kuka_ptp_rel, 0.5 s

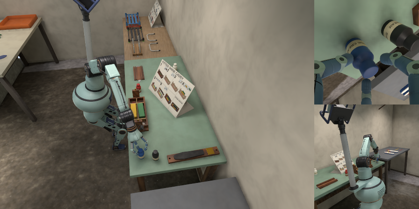R joints 66 45 80 23 22 -17, 267 -660 78, 21 -45 -87, 37 -78 50, 51, tips 0 -33 147, 29 17 146, -30 17 146. Torso joints 226. Base. Camera 295 -1270 1139, 9 68 -73, 99 -14 -1

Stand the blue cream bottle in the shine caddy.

GRIP(26.5)
SET_thumb({thumb_x 0.0, thumb_y 11.7, thumb_z -0.8})
SET_index({index_x -10.4, index_y -5.8, index_z -0.8})
SET_middle({middle_x 10.4, middle_y -5.2, middle_z -0.8})
